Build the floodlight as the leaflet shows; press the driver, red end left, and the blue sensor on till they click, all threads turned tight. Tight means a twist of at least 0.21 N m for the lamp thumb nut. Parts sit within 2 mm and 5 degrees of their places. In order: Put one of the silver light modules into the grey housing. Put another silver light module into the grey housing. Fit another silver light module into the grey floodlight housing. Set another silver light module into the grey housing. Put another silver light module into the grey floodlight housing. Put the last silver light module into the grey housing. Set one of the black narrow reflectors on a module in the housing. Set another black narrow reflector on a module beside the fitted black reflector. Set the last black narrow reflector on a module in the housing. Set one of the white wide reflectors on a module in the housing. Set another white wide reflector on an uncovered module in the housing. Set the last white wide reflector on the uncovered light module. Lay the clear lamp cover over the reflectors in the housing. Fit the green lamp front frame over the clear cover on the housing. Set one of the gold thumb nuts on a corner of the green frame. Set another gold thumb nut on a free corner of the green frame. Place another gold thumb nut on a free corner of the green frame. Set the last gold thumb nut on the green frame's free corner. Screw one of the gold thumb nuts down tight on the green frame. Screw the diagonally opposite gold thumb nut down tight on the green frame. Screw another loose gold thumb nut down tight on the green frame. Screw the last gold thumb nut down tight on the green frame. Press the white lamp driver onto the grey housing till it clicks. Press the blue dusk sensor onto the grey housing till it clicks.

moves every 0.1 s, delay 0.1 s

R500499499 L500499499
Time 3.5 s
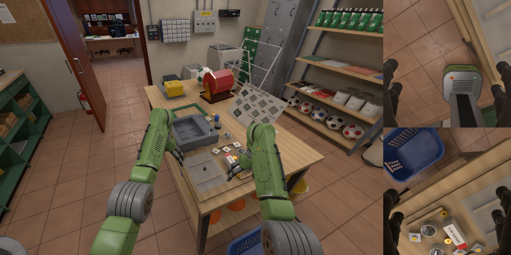C538 R562653354500600500401500511126t518426647i518574647m482574647r482426647e557608278 L473653378500600500599500489126t518574647i518426647m482426647r482574647e463607303 E507538

E495509
E485529
E475550
E472556
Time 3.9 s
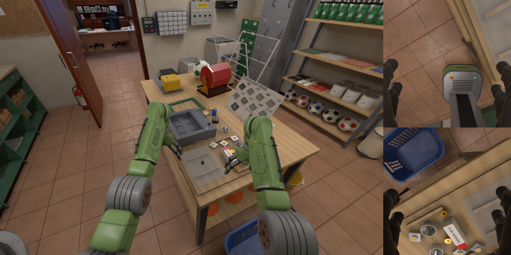C540 R560653355500600500400500510126t518426647i518574647m482574647r482426647e556607280 L470653378500600500600500491126t518574647i518426647m482426647r482574647e462606302 E506540

E479542
hold
hold
hold
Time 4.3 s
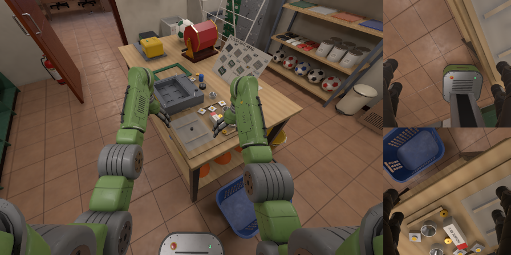C552 R548649362500600500400500500126t518426647i518574647m482574647r482426647e551603286 L456649376500600500600500500126t518574647i518426647m482426647r482574647e455602300 E500551

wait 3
L500499498
R500494498e500495501 L500494498e500495501
R500487498e500488501 L500487498e500488502
R500483499e500484502 L500483499e500483502
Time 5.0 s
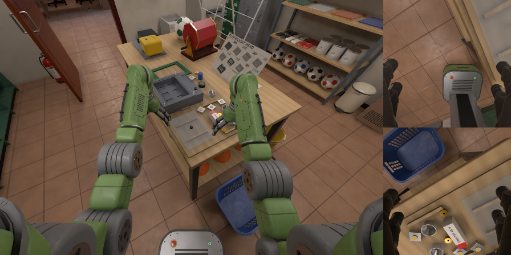C552 R547649362500600500400500500126t518426647i518574647m482574647r482426647e551603286 L456649375500600500600500501126t518574647i518426647m482426647r482574647e455602299 E500552

R500486498e500486502 L500486498e500486502
L500492498
R500498499
hold
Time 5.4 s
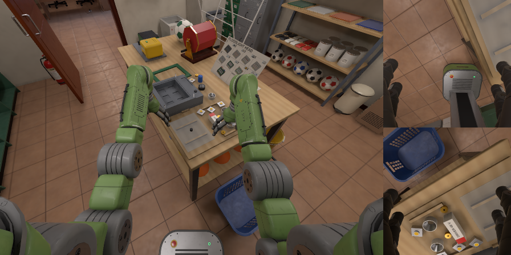C552 R547649362500600500400500500126t518426647i518574647m482574647r482426647e551603287 L456649375500600500600500501126t518574647i518426647m482426647r482574647e455602300 E500552

hold
L500499499
hold
B501502498
B504507495
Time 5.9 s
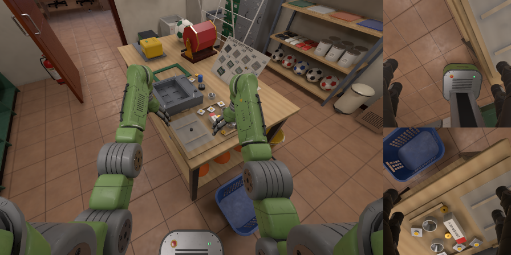C552 R547649362500600500400500500126t518426647i518574647m482574647r482426647e551603286 L456649375500600500600500501126t518574647i518426647m482426647r482574647e455602299 E500552

B507512491
B510517487
B513522483
B516527479
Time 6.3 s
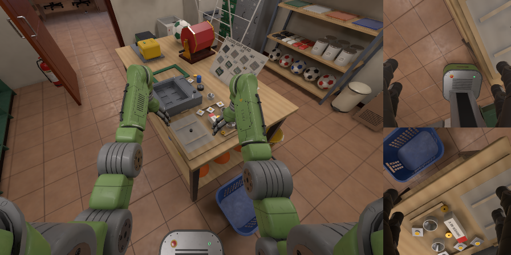C552 R547649363500600500400500500126t518426647i518574647m482574647r482426647e549603288 L455648376500600500600500501126t518574647i518426647m482426647r482574647e453602301 E500552

B518531475
B521535472
B523539468
B526542466
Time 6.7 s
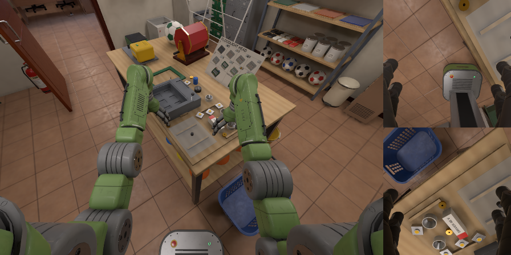C552 R547649362500600500400500500126t518426647i518574647m482574647r482426647e551603287 L456649376500600500600500501126t518574647i518426647m482426647r482574647e454602300 E500552

B528546462
B531550460
B533553457
B535556455
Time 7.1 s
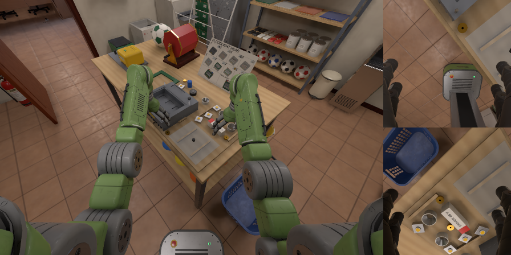C552 R547649362500600500400500500126t518426647i518574647m482574647r482426647e549603288 L456649376500600500600500501126t518574647i518426647m482426647r482574647e453602303 E500552

B536558453
B537560452
B538561450
B540563448
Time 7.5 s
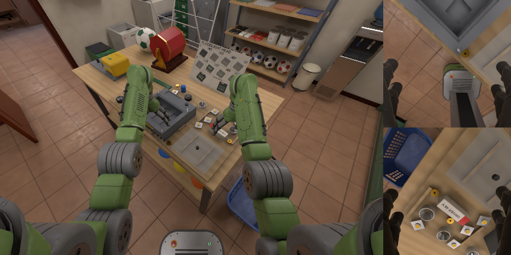C552 R547649362500600500400500500126t518426647i518574647m482574647r482426647e551603287 L456649376500600500600500501126t518574647i518426647m482426647r482574647e455602300 E500552

B540564448
B541566447
B541566447
B541565447
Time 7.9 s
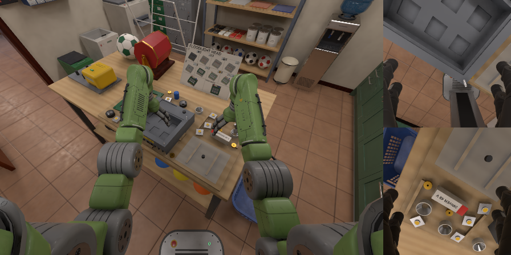C552 R547649362500600500400500500126t518426647i518574647m482574647r482426647e551603287 L456649376500600500600500501126t518574647i518426647m482426647r482574647e455602300 E500552

B541565448
B540564448
B540563448
B539561450
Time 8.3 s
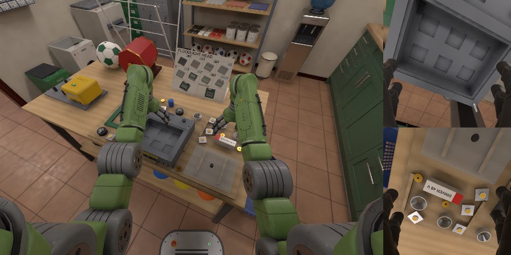C552 R548649362500600500400500500126t518426647i518574647m482574647r482426647e551603287 L456649376500600500600500501126t518574647i518426647m482426647r482574647e455602300 E500552

B538560452
B536558453
B534555455
B532552458
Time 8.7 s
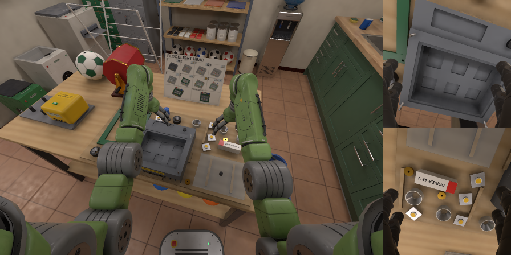C552 R547649362500600500400500500126t518426647i518574647m482574647r482426647e549603288 L456649375500600500600500501126t518574647i518426647m482426647r482574647e453602302 E500552

B530549460
B528546463
B525542466
B523539469
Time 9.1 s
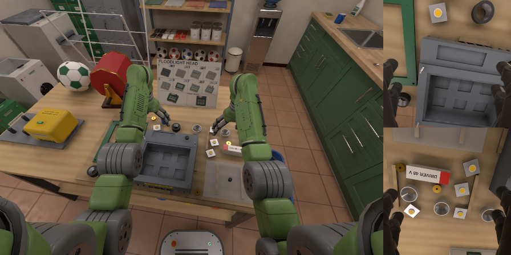C552 R548649362500600500400500500126t518426647i518574647m482574647r482426647e552603286 L456649375500600500600500501126t518574647i518426647m482426647r482574647e455602299 E500552

B520534473
B518530477
B515525480
B512521483
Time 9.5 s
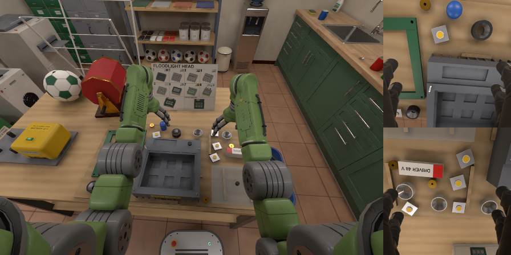C552 R548649362500600500400500500126t518426647i518574647m482574647r482426647e552603286 L456649375500600500600500501126t518574647i518426647m482426647r482574647e456602299 E500552

B509516487
B506511492
B503506496
hold
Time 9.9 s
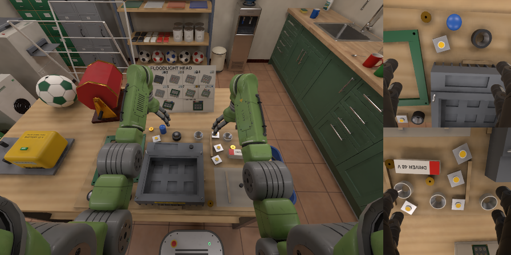C552 R548649362500600500400500500126t518426647i518574647m482574647r482426647e551603286 L456649375500600500600500501126t518574647i518426647m482426647r482574647e455602299 E500552

hold
hold
hold
hold
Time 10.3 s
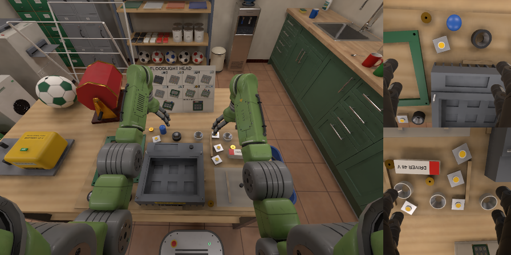C552 R547649362500600500400500500126t518426647i518574647m482574647r482426647e551603286 L456649375500600500600500501126t518574647i518426647m482426647r482574647e455602300 E500552

hold
hold
hold
hold
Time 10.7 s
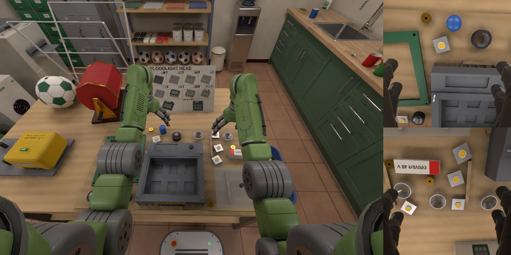C552 R547649362500600500400500500126t518426647i518574647m482574647r482426647e551603286 L456649375500600500600500501126t518574647i518426647m482426647r482574647e455602299 E500552

R500500497500499500500t500503500i500498500m500498500r500502500 Lt500497500i500503500m500503500r500497500
R499501497500498500500t500508500i500492500m500492500r500508500 L500500499t500492500i500509500m500509500r500491500
R497502496500497500500t500512500i500488500m500488500r500512500 L499502499t500488500i500512500m500512500r500488500
R496503494500496500500t500510500i500489500m500489500r500511500 L499503499t500490500i500511500m500511500r500489500
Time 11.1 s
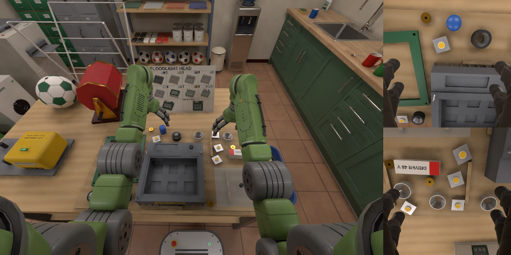C552 R547649362500600500400500498124t518430647i518570647m482570647r482430647e551603286 L456649375500600500600500501124t518570647i518430647m482430647r482570647e455602300 E500552

R495505492500494500500t500507500i500490500m500490500r500511500 L499503498t500492500i500511500m500511500r500489500
R495506490500493500500t500505500i500489500m500489500r500511500 L500503498t500494500i500511500m500511500r500489500
R494507488501492500500t500505500i500489500m500489500r500511500e498511492 L499504498500499500500t500495500i500511500m500511500r500489500e500500501
R493508487500491500500t500506500i500489500m500489500r500511500e499508495 L499505498t500494500i500511500m500511500r500489500e500504501
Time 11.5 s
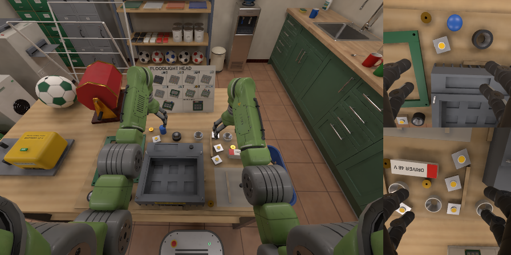C552 R546651359500600499400500492101t518441647i518557647m482557647r482443647e550605283 L455650375500600500600500501099t518559647i518443647m482443647r482557647e455603299 E500552

R492509487500490500500t500507500i500489500m500489500r500511500 L499506498t500493500i500511500m500511500r500489500
R492508488500490500500t500508500i500489500m500489500r500511500 L499507498t500492500i500511500m500511500r500489500
R492509487500491500500t500509500i500489500m500489500r500511500 L498508498t500491500i500512500m500512500r500488500
R492509487500491500500t500509500i500495500m500495500r500505500 L498509498501499500500t500491500i500512500m500512500r500488500
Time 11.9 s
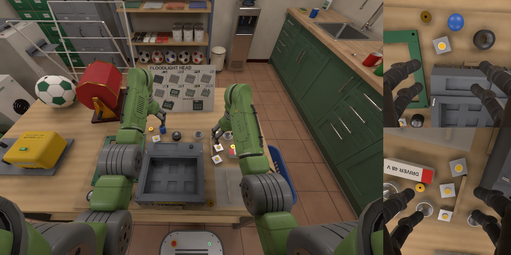C552 R542654354500600500403500477076t518450647i518542647m482542647r482458647e549607279 L455652375500600499600500501074t518549647i518459647m482459647r482541647e454604299 E500552

R493509487500491500500t500509500i500495500m500495500r500504500 L498510498t500491500i500512500m500512500r500488500
R493510487500491500500t500509500 L499511498500499500500t500490500i500513500m500513500r500487500
R494511489500492500500t500503499i500492498m500492498r500509498 L499511498500499500500t500488500i500507500m500507500r500493500
R495513491500493500500t500511497i500480495m500480495r500520495 L498511499t500488500i500506500m500506500r500494500
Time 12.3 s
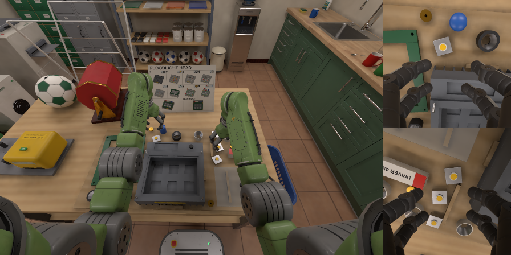C552 R539658349500600500407500464057t518462647i518535647m482535647r482465647e549610274 L454657375500600500600500503048t518537647i518473647m482473647r482527647e454607299 E500552

R496515493500495501500t500503499i500497499m500497499r500503499 L498512498500499500500t500487500i500504500m500504500r500496500
R497517494500496501500t500500501i500507502m500507502r500493502 L498512498t500496499i500508498m500508498r500492498
R498519496 L498512498t500488495i500521492m500521492r500479492
R499521497500499500500i500506501m500506501r500494501 L498512498501499500500t500497499i500502499m500502499r500498499
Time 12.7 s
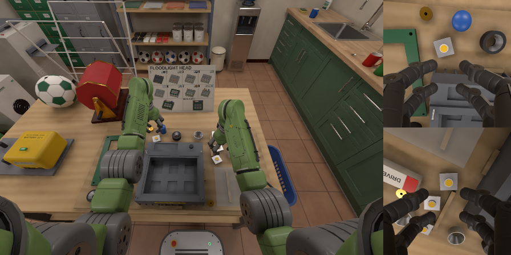C552 R537664347500600500410500457045t518467646i518528646m482528646r482472646e549613271 L454662375500600499600500504027t518523647i518480647m482480647r482520647e454609298 E500552

R500521499 L499511498t500492498i500506498m500506498r500494498
R500522499 L499511498500499500500t500503503i500489504m500489504r500511504
R500520499 L499512498500499500500t500503502
R500518499 L499511499
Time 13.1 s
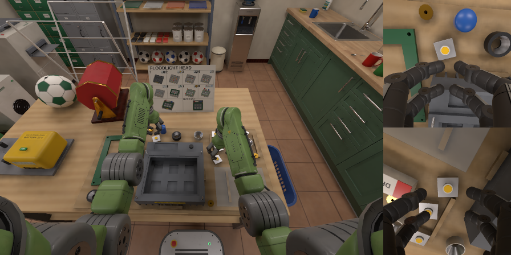C552 R537674346500600500410500456052t518466647i518533647m482533647r482466647e549618270 L453667374500600500600500505012t518516645i518488644m482488644r482512644e454612297 E500552

R500514499 L498511498
R501512498 L499510498
R500508498 L499509498
R500505499 L499508498500499500500
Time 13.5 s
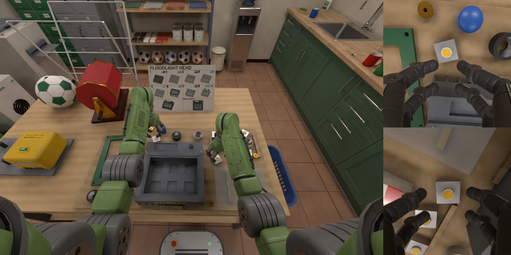C552 R537680346500600500410500456052t518466647i518534647m482534647r482466647e549621270 L452672374500600500600500506024t518520647i518480647m482480647r482520647e453615297 E500552

R500501500 L499507499
L499508499
L500506499
L500505499
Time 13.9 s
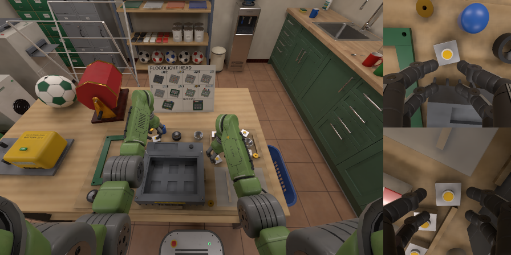C552 R537682346500600500410500456052t518466647i518534647m482534647r482466647e549621270 L452676374500600499600500507024t518520647i518480647m482480647r482520647e453616297 E500552

L500504499
L500504498
L500502499
L500502499
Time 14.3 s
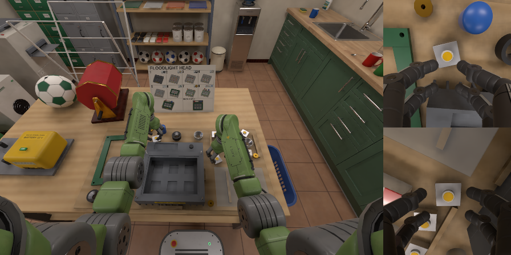C552 R537682346500600500410500456052t518466647i518534647m482534647r482466647e549621270 L452678374500600500600500507024t518520647i518480647m482480647r482520647e453617297 E500552

L500501499
hold
hold
hold
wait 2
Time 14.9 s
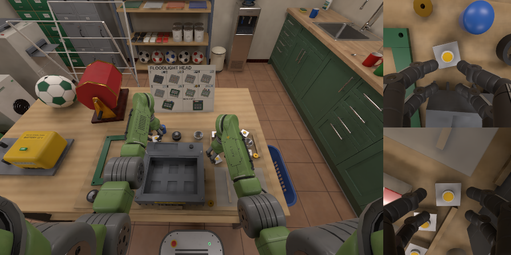C552 R537682346500600500410500456052t518466647i518534647m482534647r482466647e549621270 L452679374500600500600500507024t518520647i518480647m482480647r482520647e453617297 E500552

R500499498 L500499498
hold
R501499498 L500499498
hold
hold
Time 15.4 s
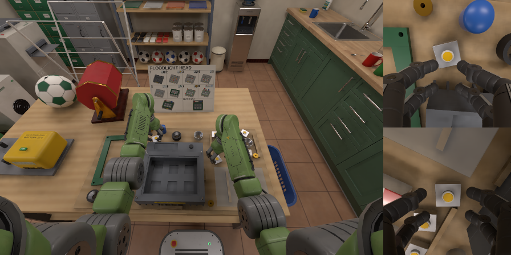C552 R537682346500600500410500456052t518466647i518534647m482534647r482466647e549621269 L452679374500600500600500507024t518520647i518480647m482480647r482520647e453617296 E500552

R499504499 L500493499
R498509499500501500500 L501487499500499500500
R498514499 L501481499500496500500
R499516499500501499500 L501479498500493500500t500502500i500497500m500497500r500503500
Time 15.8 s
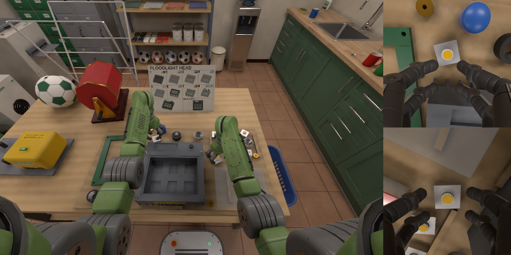C552 R537684346500600500410500457052t518466647i518534647m482534647r482466647e549622269 L452676374500600500600500508024t518520647i518480647m482480647r482520647e453617296 E500552

R500515498 L502481499500489500500t500508500i500492500m500492500r500508500
R500512499t500503500i500497500m500497500r500503500 L503489500500486500500t500513500i500487500m500487500r500513500
Rt500505500i500495500m500495500r500505500 L503501500500486500500t500511500i500488500m500488500r500512500
R500502499t500505500i500495500m500495500r500505500 L502512499500489500500
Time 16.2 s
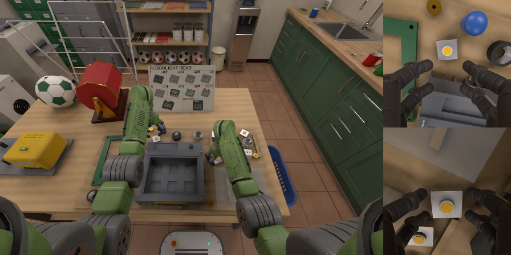C552 R536690346501600500410500457049t518467647i518532647m482532647r482468647e549624270 L453670374500600500597500524043t518530647i518471647m482471647r482529647e453614297 E500552

Rt500506500i500495500m500495500r500505500 L501522499500494500500
Rt500505499i500494499m500494499r500506499 L500526499500497500500t500501500
Rt500512496i500483495m500483495r500517495 L500523499
Rt500519493i500473490m500473490r500527490 L500515499
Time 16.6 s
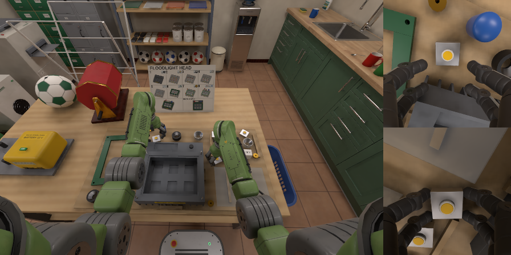C552 R536691346501600500410500457041t518471647i518529647m482529647r482471647e549625270 L453678374500600500595500532052t518534647i518466647m482466647r482534647e454618297 E500552

Rt500517494i500475491m500475491r500525491 L500507499
R501497499t500515495i500477492m500477492r500523492
R501488499t500514496i500478493m500478493r500521493
R500478499i500479494m500479494r500521494
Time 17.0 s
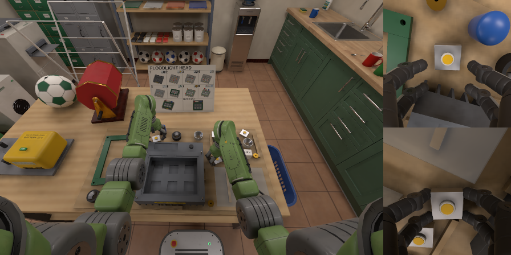C552 R536690346501600500410500457038t518473646i518527646m482527646r482473646e549625269 L453682374500600500595500533053t518534647i518466647m482466647r482534647e454620297 E500552

R500473499t500513496r500520494
R500474499
R500483499i500480494m500480494
hold
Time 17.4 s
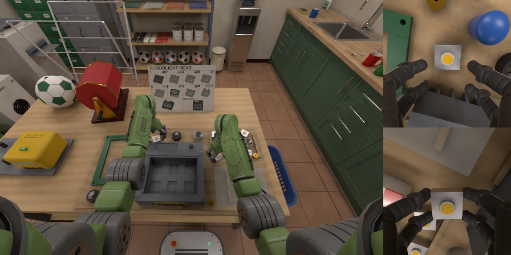C552 R537680346500600500410501457039t518473646i518527646m482527646r482473646e549621269 L453682374500600500595500532053t518534647i518466647m482466647r482534647e454620297 E500552

hold
hold
L501504498
L501509498
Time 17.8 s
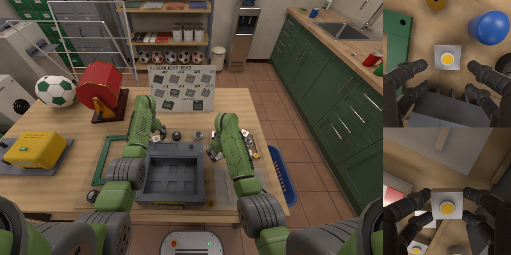C552 R536679346501600500410500457039t518473646i518527646m482527646r482473646e549621270 L453682374500600500595500532053t518534647i518466647m482466647r482534647e454620297 E500552

L500514499
L500515500
L500515499
L500511499
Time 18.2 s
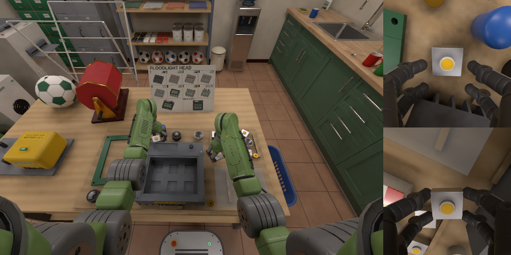C552 R536679346501600500410500457039t518473646i518527646m482527646r482473646e549621270 L453688374500600500595500532053t518534647i518466647m482466647r482534647e454621297 E500552

L500506498
L500502498
hold
Lt500497500i500503500m500503500r500497500
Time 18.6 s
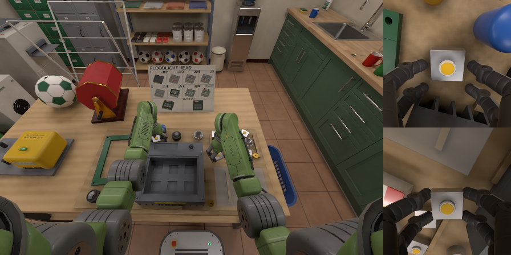C552 R536679346501600500410500457039t518473646i518527646m482527646r482473646e549621270 L453691374500600500595500532053t518534647i518466647m482466647r482534647e454622297 E500552

Lt500495500i500505500m500505500r500495500
Lt500495500i500505500m500505500r500495500
Lt500495500i500505500m500505500r500495500
Lt500495500i500505500m500505500r500495500
Rt500512497r500519495 Lt500494498i500508498m500508498r500492498
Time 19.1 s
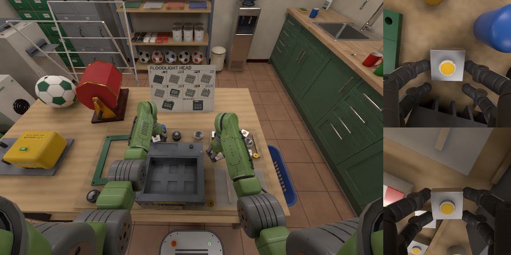C552 R536679346501600500410500457039t518473646i518527646m482527646r482473646e549621270 L453691374500600500595500532043t518529647i518470647m482471647r482529647e454622297 E500552

Lt500485495i500522493m500521493r500479493
Lt500477491i500534486m500530487r500470487
Lt500480493i500529489m500520492r500480492
Lt500481494i500527491m500506499r500494499
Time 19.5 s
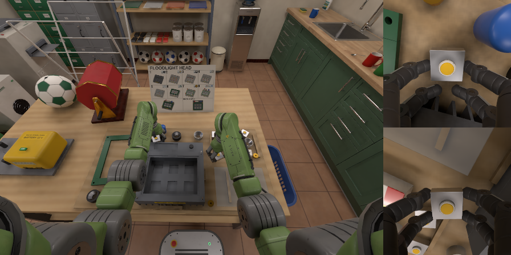C552 R536679346501600500410500457039t518473646i518527646m482527646r482473646e549621270 L453691374500600500595500532038t518527646i518473646m482491640r482509640e454622297 E500552

Ri500481494m500481494 Lt500486496i500521494m500497503r500503503
Rr500519494 Lt500489498i500516496m500493504r500507504
Lt500492499i500512498m500491504r500509504
Lt500493499i500510498m500490503r500510503
